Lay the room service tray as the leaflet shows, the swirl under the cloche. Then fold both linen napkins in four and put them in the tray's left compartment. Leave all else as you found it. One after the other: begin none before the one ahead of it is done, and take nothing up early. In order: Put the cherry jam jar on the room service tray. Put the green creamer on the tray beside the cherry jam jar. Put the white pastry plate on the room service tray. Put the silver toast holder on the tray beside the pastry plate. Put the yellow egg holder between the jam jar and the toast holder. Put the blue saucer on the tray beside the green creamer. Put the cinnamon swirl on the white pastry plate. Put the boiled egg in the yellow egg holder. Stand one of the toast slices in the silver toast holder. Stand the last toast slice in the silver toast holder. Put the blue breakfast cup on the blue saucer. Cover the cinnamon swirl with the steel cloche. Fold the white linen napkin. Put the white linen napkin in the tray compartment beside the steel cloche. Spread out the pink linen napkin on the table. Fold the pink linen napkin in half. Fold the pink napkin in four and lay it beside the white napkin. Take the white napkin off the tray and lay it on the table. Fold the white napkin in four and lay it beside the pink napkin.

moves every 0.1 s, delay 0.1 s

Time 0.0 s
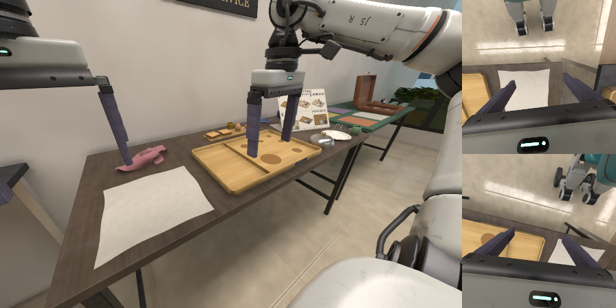C528 R525543339500600500425501434128e591497310 L441535297500600500424500434128e430482223 E460528

hold
B500500498
B500500493
B500500486
B500500478
R501500500 B500500471
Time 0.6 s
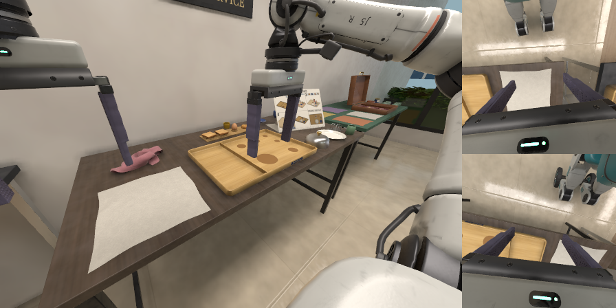C528 R525543339501600500425501434128e591497310 L441535297500600500424500435128e430482223 E460528

B500500465
L501500501 B500500458
B500500452
B500500446
R501500500 B500500441
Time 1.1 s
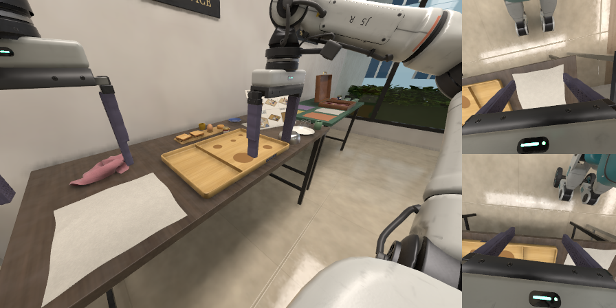C528 R526543339500600500425500434128e591497310 L441535297500600500424500434128e430482224 E460528

B500500436
B500500432
B500500428
B500500425
B500500422
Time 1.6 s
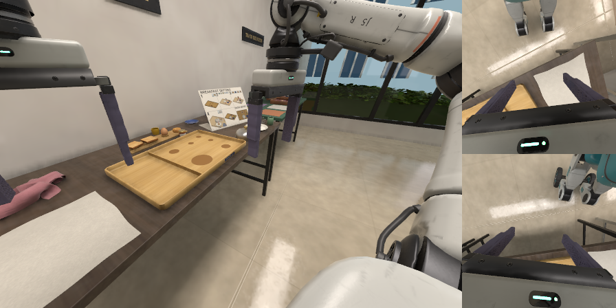C528 R526543339500600500425500434128e592497310 L441535297500600500424500434128e430482224 E460528

B500500420
L501500500 B500500418
B500500417
B500500417
B500500417
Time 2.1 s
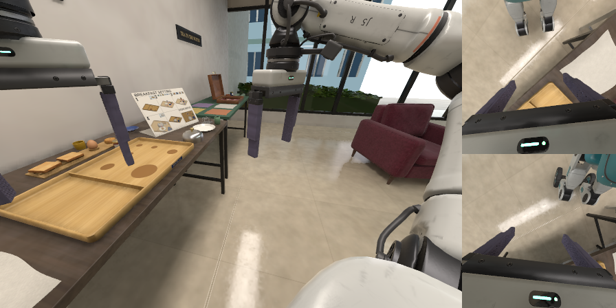C528 R526543339500600500425500434128e592497310 L441535297500600500424500435128e431482224 E460528

B500500418
B500500420
B500500423
B500500425
B500500428
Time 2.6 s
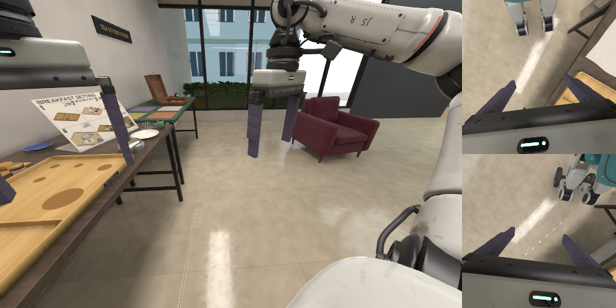C528 R526543339500600500425500434128e592497310 L441535297500600500424500434128e431482224 E460528

B500500432
B500500437
L499500500 B500500442
B500500447
B500500453
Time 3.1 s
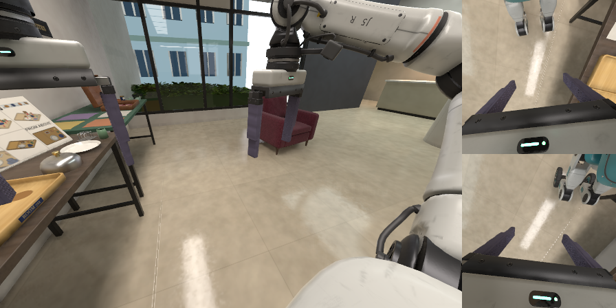C528 R526543339500600500425500434128e592497310 L441535297500600500424500435128e430482224 E460528

B500500459
R499500500 B500500466
B500500472
L499500499 B500500479
B500500486
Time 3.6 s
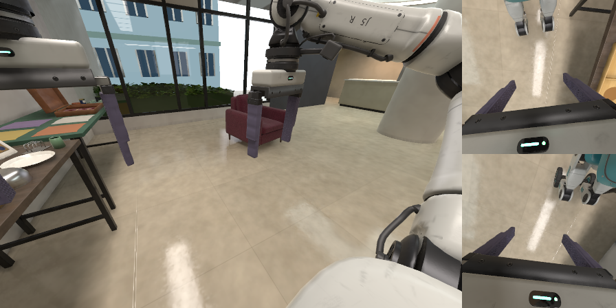C528 R526543339500600500425500434128e591497310 L441535297500600500424500435128e430482223 E460528

R499500500
B502500499
B506500500
B511500500
B516500500
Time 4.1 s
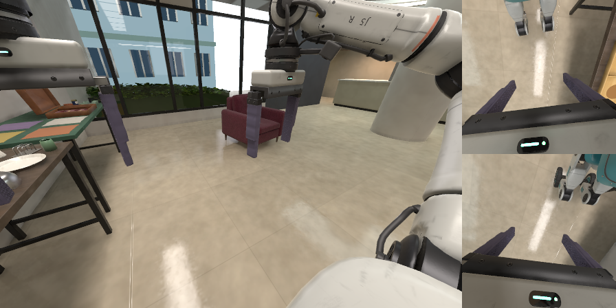C528 R525543339500600500425501434128e591497310 L441535297500600500424500435128e430482224 E460528

B521500500
B526500500
B531500500
B536500500
B540500500
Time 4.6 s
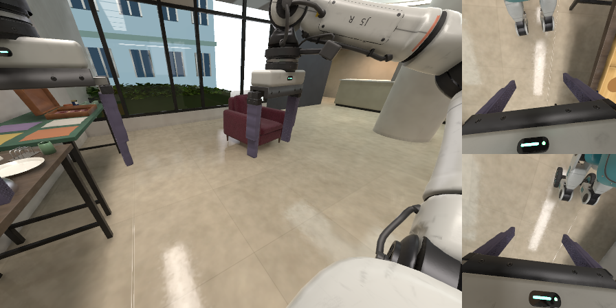C528 R525543339500600500425501434128e591497310 L441535297500600500424500434128e430482224 E460528

B544500500
B549500500
B553500501
B556500501
B559500500
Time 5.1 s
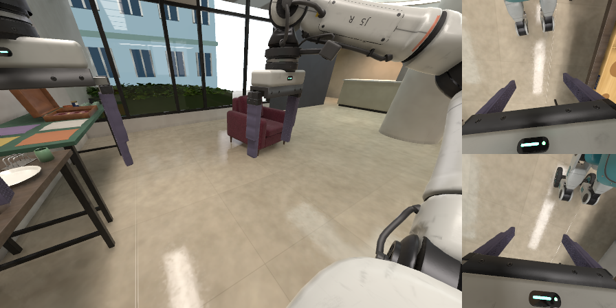C528 R525543339500600500425501434128e591497310 L441535297500600500424500434128e430482223 E460528

B562500500
B564500500
B566500500
B569500501
B571500501
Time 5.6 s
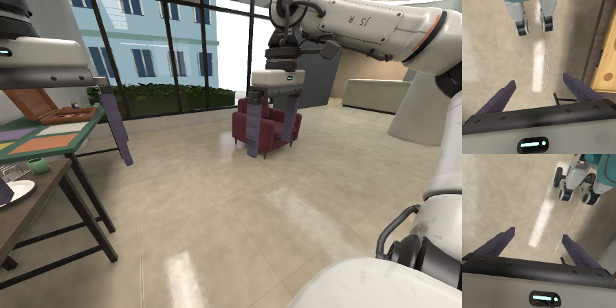C528 R525543339500600500425501434128e591497310 L441535297500600500424500434128e430482224 E460528

B572500500
B573500500
B574500501
B574500501
B573500500
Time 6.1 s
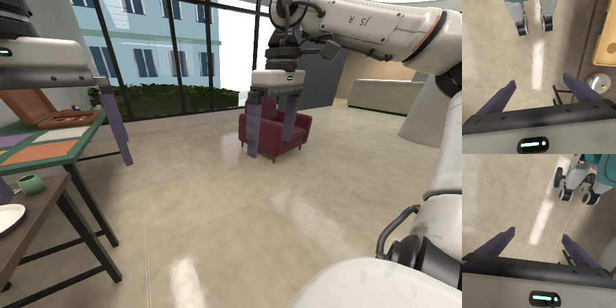C528 R525543339500600500425501434128e591497310 L441535297500600500424500434128e430482223 E460528

B573500500
B572500500
B571500500
B569500501
B567500501
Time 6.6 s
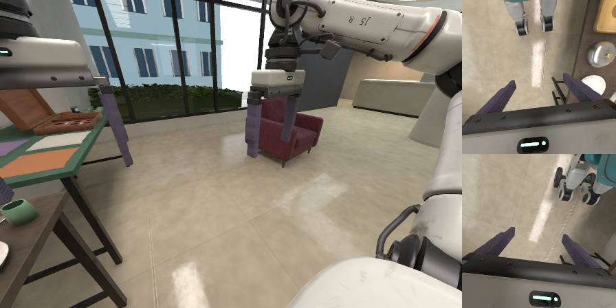C528 R525543339500600500425501434128e594497307 L441535297500600500424500434128e433482221 E460528

B565500500
B563500500
B560500500
B556500501
B552500501
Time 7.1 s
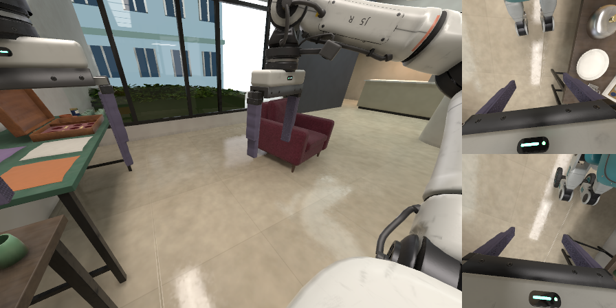C528 R525543339501600500425501434128e591497310 L441535297500600500424500434128e430482223 E460528

B549500500
B545500500
B541500500
B536500500
B532500500
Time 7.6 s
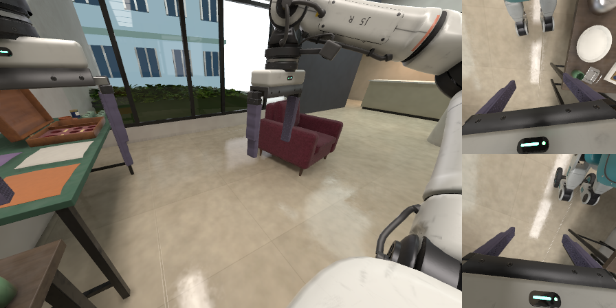C528 R525543339501600500425501434128e591497310 L441535297500600500424500434128e430482223 E460528

B527500500
B522500500
B517500500
B512500500
B507500500
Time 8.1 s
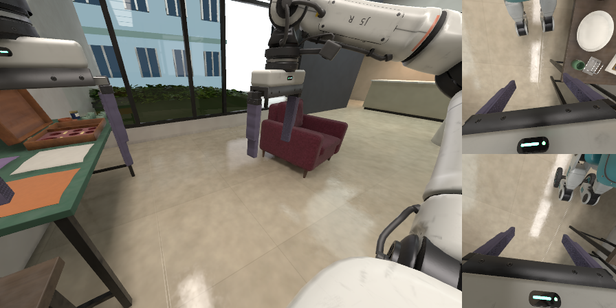C528 R525543339501600500425501434128e591497309 L441535297500600500424500434128e431482223 E460528

B502500501
B500500506
B499500513
B500500521
R499500500 L499500499 B500500529
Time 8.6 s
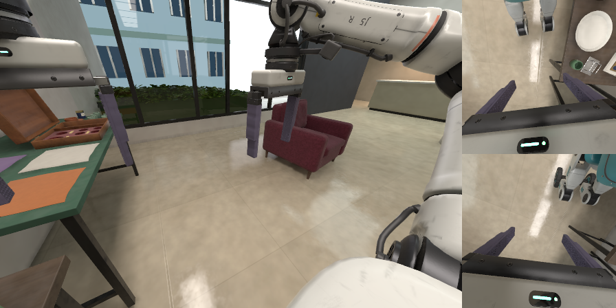C528 R525543339500600500425501434128e591497310 L441535297500600500424500434128e430482224 E460528

B501500536
B500500542
B500500549
B500500555
R499500500 L499500500 B500500560
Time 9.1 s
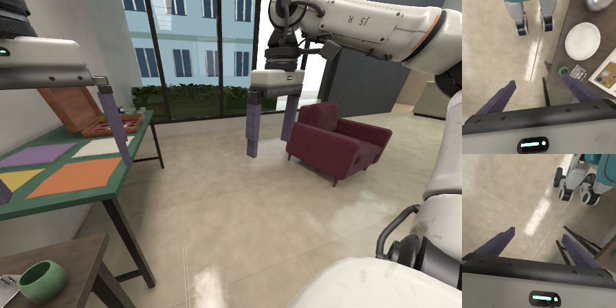C528 R525543339501600500425501434128e591497310 L441535296500600500424500434128e430482223 E460528

R499500500 B500500565
B500500570
B500500574
B500500577
B500500579
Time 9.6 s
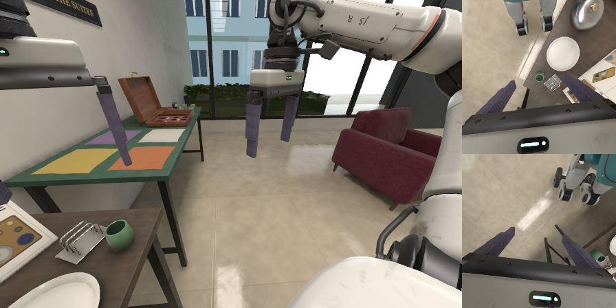C528 R525543339501600500425501434128e591496310 L440535297500600500424500434128e430482223 E460528

R499500500 B500500581
L500500499 B500500582
B500500583
B500500582
B500500581
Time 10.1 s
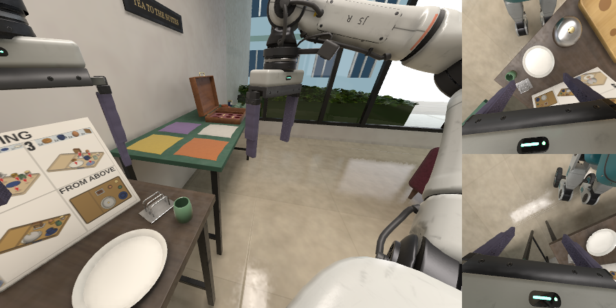C528 R525543339501600500425501434128e590496310 L440535296500600500424500434128e430482223 E460528

B500500579
B500500576
B500500573
R501500500 B500500569
B500500564
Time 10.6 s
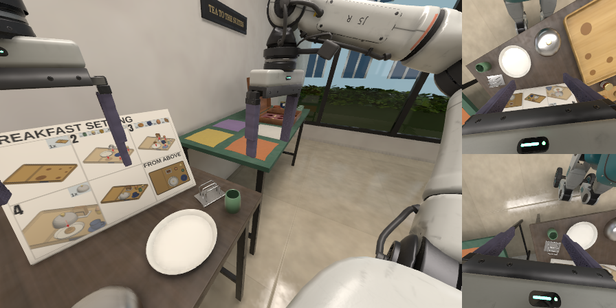C528 R525543339501600500425501434128e591496310 L440535296500600500424500434128e430482223 E460528

B500500559
B500500554
B500500548
L501500501 B500500541
R501500500 B500500533
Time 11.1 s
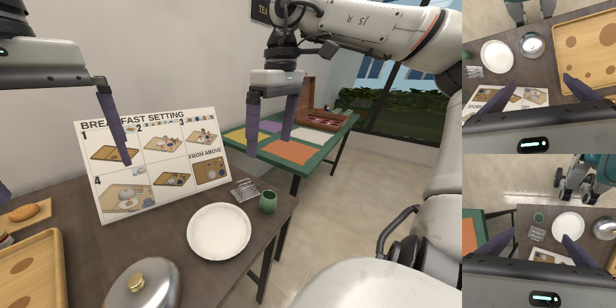C528 R525543339501600500425501434128e591496310 L441535296500600500424500434128e430482223 E460528

B500500526
B500500519
B500500512
R501500500
hold
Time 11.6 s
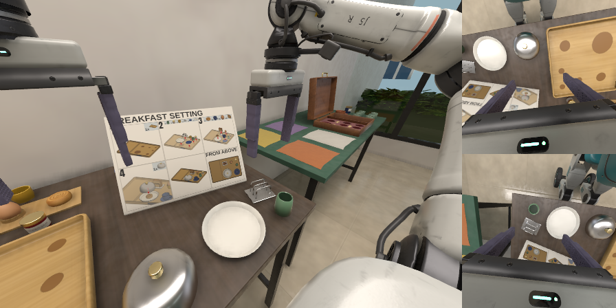C528 R525543339501600500425501434128e591497310 L441535297500600500424500434128e430482223 E460528

hold
hold
hold
E509502
E532507
E565513
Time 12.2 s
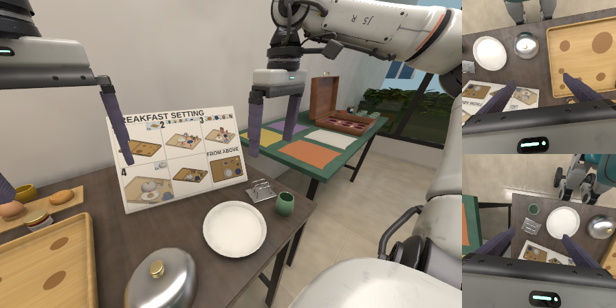C528 R530542338500600500422501437128e594497306 L444535299500600500422500438128e430482226 E462529

E598520
E623525
E636528
E635527
E620524
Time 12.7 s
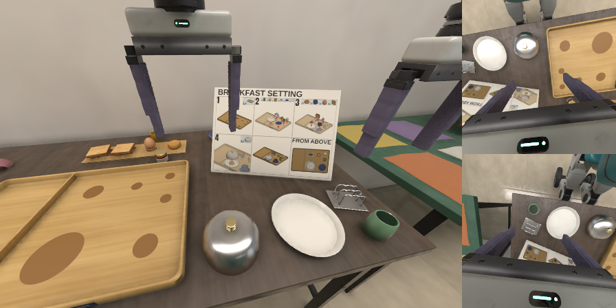C536 R591539301501600500400501495128e624494237 L498532320500600500400500496128e444479269 E498536

E593519
E557512
hold
hold
hold
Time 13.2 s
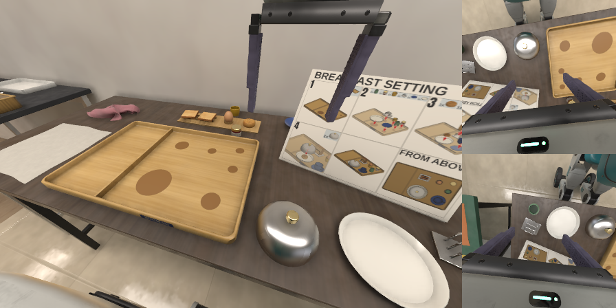C540 R610538268501600500404501528128e620492197 L528531317500600500404500528128e460477286 E517540

hold
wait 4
R500501500e501499500 L500501500e499497501
Re502497499 Le498495501
Re503496499 Le498493502
Re503495499 Le497491503
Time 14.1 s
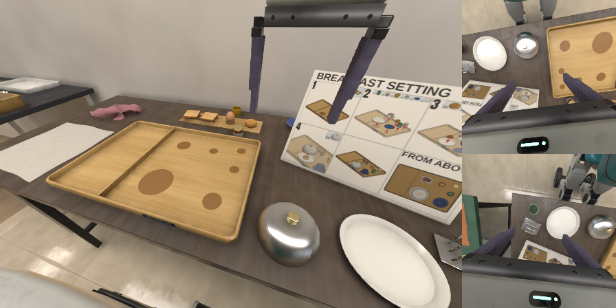C540 R610540268500600500404501528128e621493197 L528532317500600500404500528128e460477287 E517540

Re504493499 Le497489503
Re504492499 Le497487503
Re505492499 Le497486503
Re505491499 Le497485504
Re505490499 Le497484504
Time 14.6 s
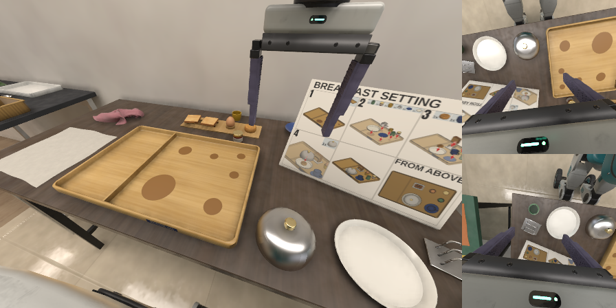C540 R610547268501600500404501528128e623496196 L528540317500600500404500529128e458477288 E517540

R500501500e505489499 L500501500e497483505
Re505489499 Le498483505
Re505489499 Le499483504
Re505489499 Le499484504
Re505489500 Le499484505
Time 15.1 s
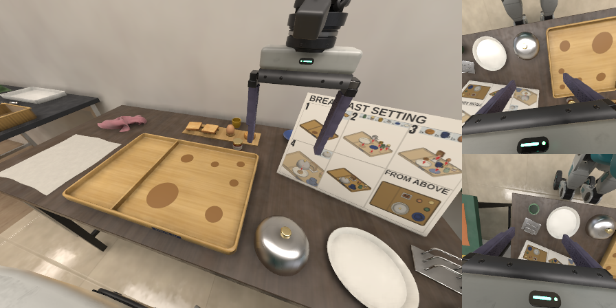C540 R610558268500600500404501528128e626501195 L528551317500600500404500529128e457479291 E517540

Re505489500 Le499484505
Re504489500 Le500484505
Re504489500 Le500484504
Re504488500 Le501484504
Re504488500 Le501484505
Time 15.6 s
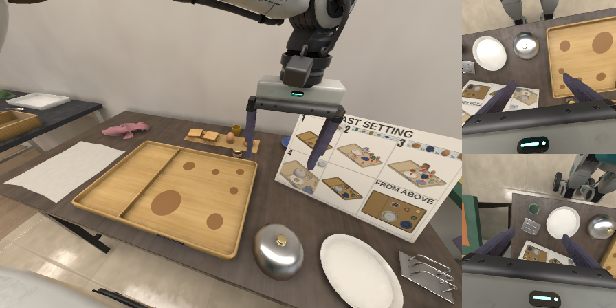C540 R610571268500600500404500528128e628507195 L528563317500600500404500528128e458483293 E517540

R500499500e504487501 Le502484505
Re503487501 L500499500e502484504
Re503489501 Le502487503
Re502491501 Le501490503
Re502493501 Le501492503
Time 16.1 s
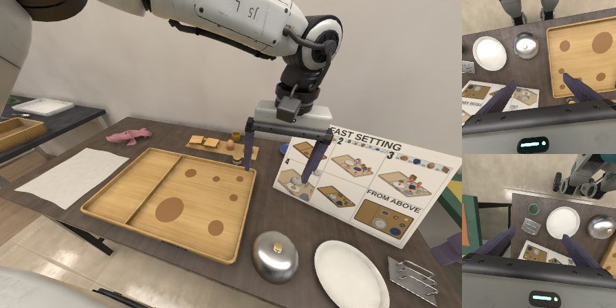C540 R610580268500600500404501528128e629510196 L528573317500600500404500528128e459485296 E517540

hold
R500499500e501495501 L500499500e501495501
Le501495501
hold
hold
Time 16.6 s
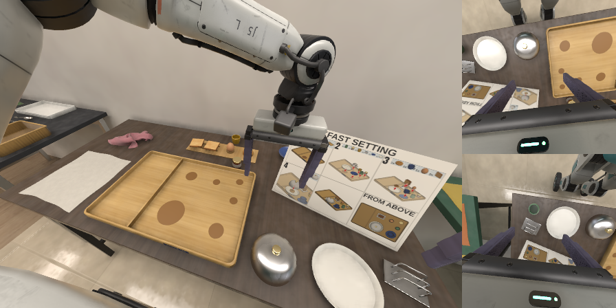C540 R610584268500600500404500528128e630512196 L528577317500600500404500528128e459486297 E517540

hold
hold
R500504498500500500460 L494503508500500500460
R501509496500500500460 L488507518500500500460
R501512495500500500460 L484511525500500500460
R502513494 L481513529
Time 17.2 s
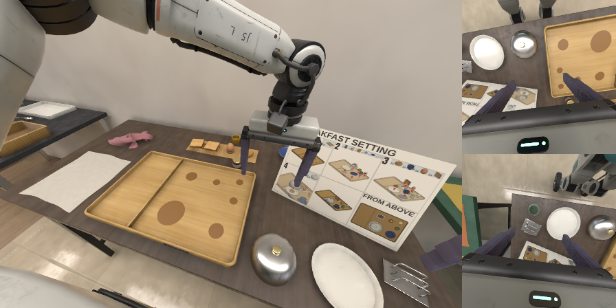C540 R610587267500600500404500528128e631515194 L524579322500600500404500529128e456489300 E517540

R502515492500500500464 L479515532500500500460e482518517
R502517491 L477516535500500500473e480525521
R503518490 L476516537e481525518
R503519489 L477517537502500500500e485520513
R502519490 L482520537504501499500e486521512
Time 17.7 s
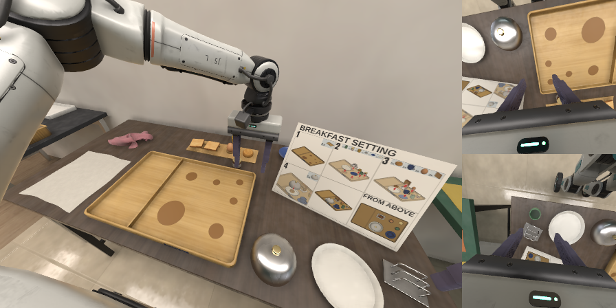C540 R611596262500600500404500528084e633531189 L512587340501600500404501529072e446500309 E517540

R502519490e498551494 L487522537507501498500e487522512
R502518491e495544493 L491526538510502497500e490518509
R502517490e493534492 L495527539512503496500e491519508
R502515491e494521492 L497527538513503495500e490522508
R502514492e495511491 L498527537513502495500
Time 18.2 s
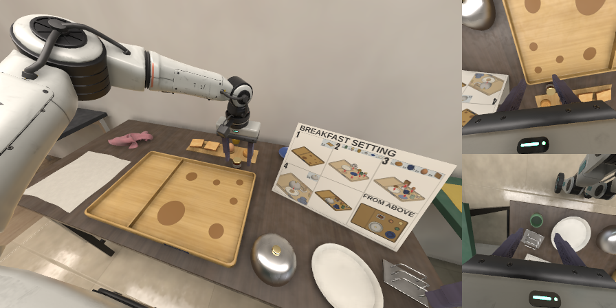C540 R612606257500600500404500528084e630554185 L506601361506599515405500532072e440513314 E517540

R502513494e496507492 L498525534512502496500
R502512494 L498522531511503496500e492520505
R501510494 L498519527509502496500e491522505
R501509495e496505494 L498515523508501497500
R501508496e498500494 L500512518507501498500
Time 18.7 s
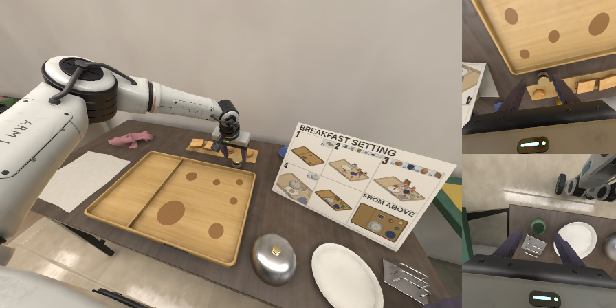C540 R613612254500600500404500528084e628558181 L505614378514593533407501536072e438523316 E517540

R501507496e499498495 L500510514505501498500
L499506508503501499500
hold
L501499500
hold
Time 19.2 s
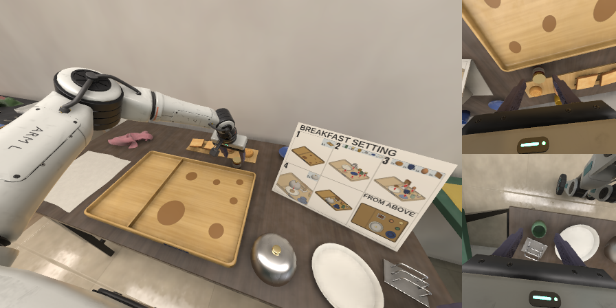C540 R613614253500600500404500528084e627558179 L504617383516591539407500538072e438525317 E517540

hold
hold
R500506500 L501506502
R501513500 L502512505
R501519500 L503517507
R500521500 L503518508
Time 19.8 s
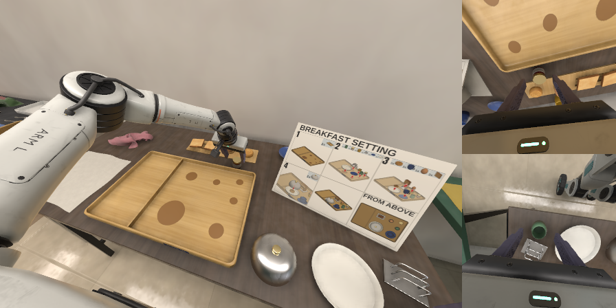C540 R614618253500600500404500528084e627558179 L505620385516591539407500538072e440528317 E517540

R500520500 L503519508
R500519500 L504518507500500499500
R500518500 L503516507
R500515500 L502513506
R500512500 L502511505
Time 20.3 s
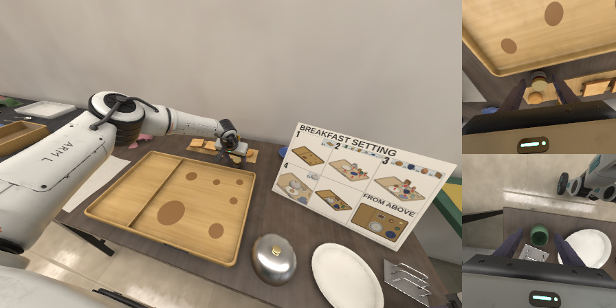C540 R613629252500600500404500528084e626559179 L507630389516591539407501538072e445537318 E517540

R500510500 L502509504
L501505502
hold
R500500500
hold
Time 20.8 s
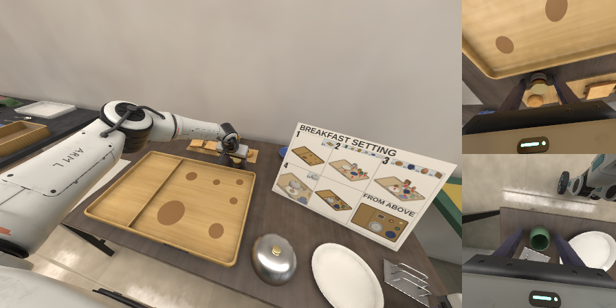C540 R614632253500600500404500528084e626560179 L507633390516591539407501538072e446539318 E517540

R500500500500500500495 L500500500500500500495
hold
hold
L500500500500500500495
R500500500500500500495
L500500500500500500495
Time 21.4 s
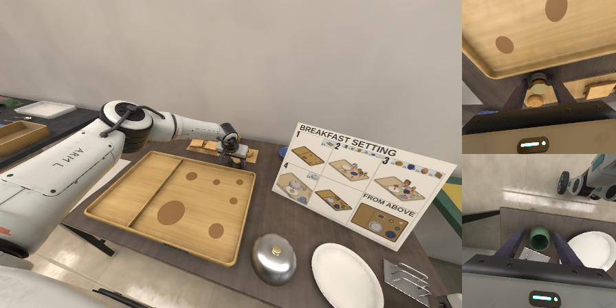C540 R614632253500600500404500528074e626560179 L507633390516591539407501538062e446539318 E517540

R500500500500500500495
L500500500500500500495
R500500500500500500495
L500500500500500500495
R500500500500500500495
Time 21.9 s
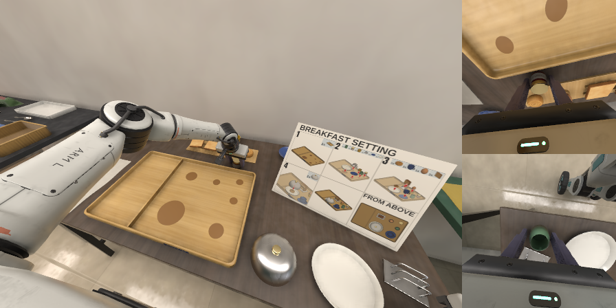C540 R614632253500600500404500528064e626560179 L507633390516591539407501538047e446539318 E517540

L500500500500500500495
R500500500500500500495
L500500500500500500495
R500500500500500500495
L500500500500500500495
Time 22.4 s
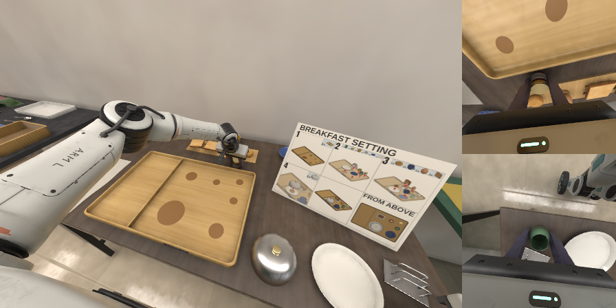C540 R614632253500600500404500528049e626560179 L507633390516591539407501538043e446539318 E517540

R500500500500500500495
hold
hold
R500500500500500500495
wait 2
L500492500
L500483500
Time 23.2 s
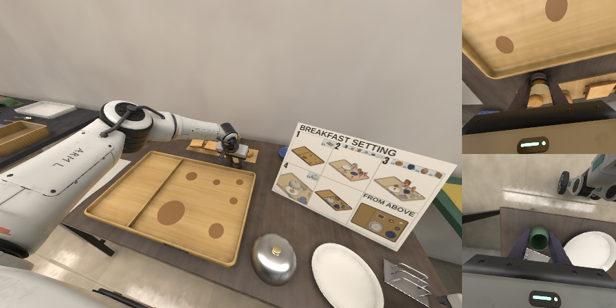C540 R614632252500600500404500528047e626560178 L507632390516591539407501538043e446538318 E517540

L500475500
L500473497
L501477487
L502484475
L502492468
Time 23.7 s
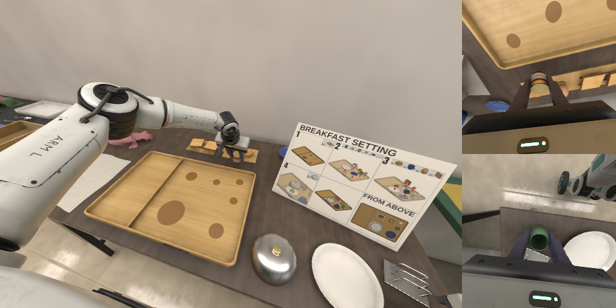C540 R614632253500600500404500528047e626560179 L508620384517590539407501538043e441528317 E517540

L503497466e488491499
L503500466
L503502467
L503505471
L503509477
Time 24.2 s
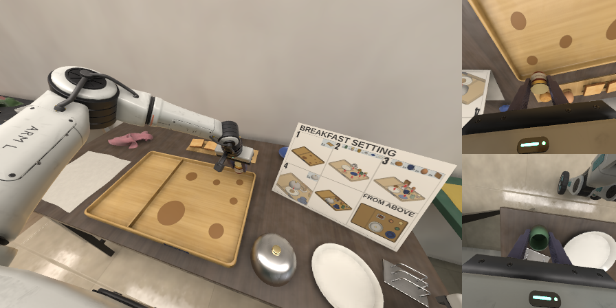C540 R614633253500600500404500528047e626560179 L509620366517590539407501538043e436524317 E517540

L502515487e500508501
L500518495e499519503
L500516499
L500513500
hold
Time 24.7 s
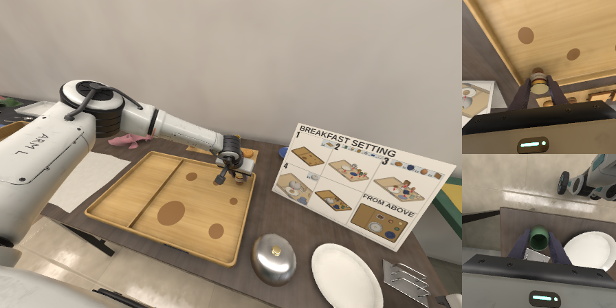C540 R614633252500600500404500528047e626560179 L510629363516591539407501538043e437530317 E517540

L500502500
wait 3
L500501500
L500502500
L500503500
L500502500
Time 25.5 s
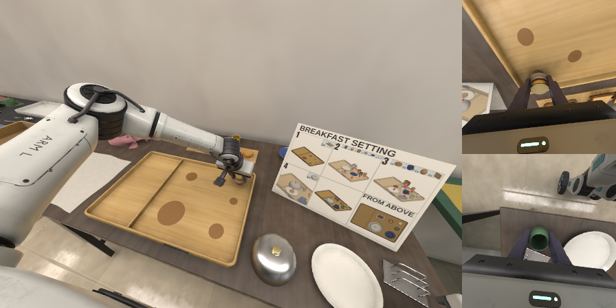C540 R614633252500600500404500528047e626560179 L510630363516591539407501538043e437531318 E517540

L500502500
L500502500
L500502500
L500502500
L500502500
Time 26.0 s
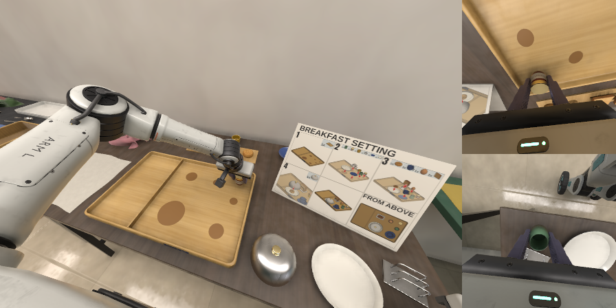C540 R614633252500600500404500528047e626560179 L510631363516591539407501538043e437532318 E517540

L500502500
L500503500
hold
L500500500
hold
hold
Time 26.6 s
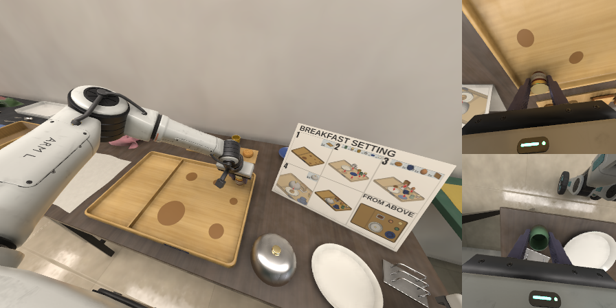C540 R614633253500600500404500528047e626560179 L510631363516591539407501538043e437532318 E517540

hold
hold
hold
L500500500500500500521
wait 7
L499490498
